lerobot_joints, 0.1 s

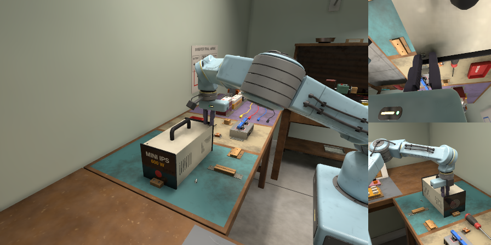R joints -48 66 -89 99 34 103 9, 573 27 931, 0 0 -100, 100 0 0, 14. Torso joints 456. Camera 276 684 1209, 48 -79 -37, -86 -52 -1
{"j1.pos": -48.1, "j2.pos": 65.6, "j3.pos": -88.6, "j4.pos": 98.7, "j5.pos": 33.7, "j6.pos": 103.2, "j7.pos": 8.6, "grip.pos": 20, "t1.pos": 456.0}

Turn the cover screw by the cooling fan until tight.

{"j1.pos": -48.9, "j2.pos": 66.0, "j3.pos": -88.9, "j4.pos": 98.3, "j5.pos": 33.8, "j6.pos": 103.8, "j7.pos": 10.1, "grip.pos": 17, "t1.pos": 456.0}
